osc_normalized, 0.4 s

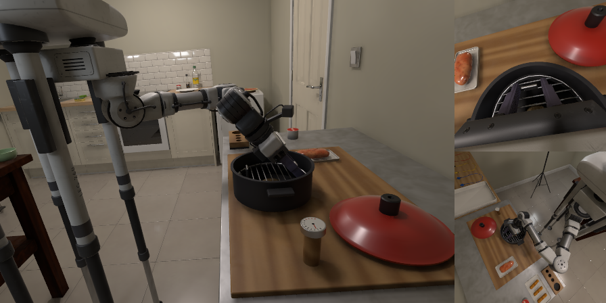R 715 -187 73, 65 -1 -76, -1 -100 0, 43. Camera 546 -765 345, 0 94 -34, 100 -3 -7

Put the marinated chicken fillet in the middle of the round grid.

[0.049, 0.111, 0.300, 0.000, 0.000, 0.000, 0.23]
